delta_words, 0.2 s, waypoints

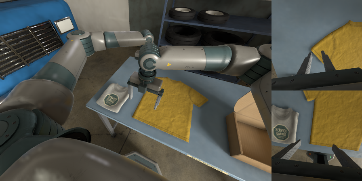R 37 442 290, -3 100 -1, 91 2 -42, 128. L 59 502 587, -1 100 0, 90 1 -43, 38. Base. Head 25 50. Camera 575, 0 77 64, 100 0 0

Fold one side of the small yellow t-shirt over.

R left 5 down 2 near 1 tipright 2 L up 1 tipaway 0 B500499500
